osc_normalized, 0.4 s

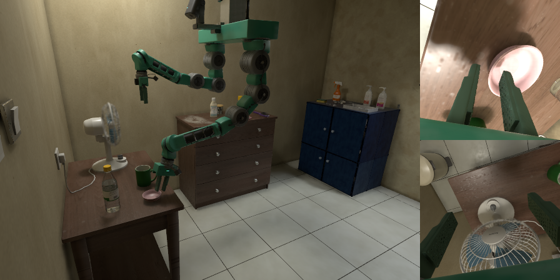R 496 -190 1127, 0 0 -100, 0 100 0, 104. L 536 265 750, 32 9 -94, 91 26 34, 28. Base. Camera 760 1329 1381, -40 -86 -32, -91 42 0

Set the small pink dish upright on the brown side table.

[0.000, 0.000, 0.000, 0.000, 0.000, 0.000, -1.00, -0.245, -0.067, 0.423, 0.000, 0.000, 0.000, 0.46, 0.000, 0.000, 0.000]
